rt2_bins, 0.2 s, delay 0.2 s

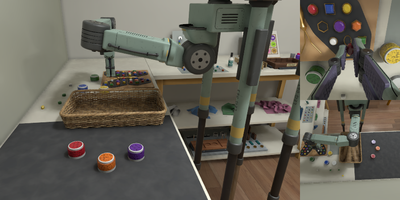R 516 -428 76, 0 1 -100, 11 99 1, 12. Base. Camera 562 775 437, -19 -90 -40, -98 21 0

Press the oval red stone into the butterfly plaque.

0 128 127 126 128 128 128 255 128 128 128
